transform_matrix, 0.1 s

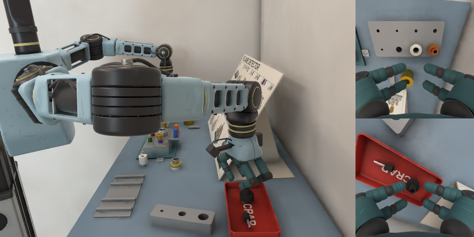R 454 -379 49, 1 0 -100, 1 100 0, 28, tips 19 -22 109, 19 22 109, -19 22 109, -19 -22 109. L 557 283 101, 0 0 -100, 45 89 0, 27, tips 18 22 109, 19 -22 109, -19 -22 109, -19 22 109. Base. Camera 82 -861 423, 39 87 -31, 90 -43 -8
right matrix: -1.000 0.009 0.010 0.454 0.009 1.000 0.000 -0.379 -0.010 0.000 -1.000 0.049; gripper: 0.028; thumb: 0.019 -0.022 0.109; index: 0.019 0.022 0.109; middle: -0.019 0.022 0.109; ring: -0.019 -0.022 0.109
left matrix: -0.893 0.450 0.000 0.557 0.450 0.893 0.002 0.283 0.001 0.001 -1.000 0.101; gripper: 0.027; thumb: 0.018 0.022 0.109; index: 0.019 -0.022 0.109; middle: -0.019 -0.022 0.109; ring: -0.019 0.022 0.109
base: 0.000 0.000 0.000

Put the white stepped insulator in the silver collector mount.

right matrix: -0.995 -0.096 0.001 0.432 -0.096 0.995 -0.003 -0.340 -0.001 -0.003 -1.000 0.059; thumb: 0.019 -0.022 0.110
left matrix: -0.893 0.450 -0.003 0.537 0.450 0.893 0.000 0.295 0.002 -0.001 -1.000 0.057; gripper: 0.028; thumb: 0.018 0.022 0.108; index: 0.019 -0.021 0.109; middle: -0.019 -0.022 0.110; ring: -0.019 0.022 0.110
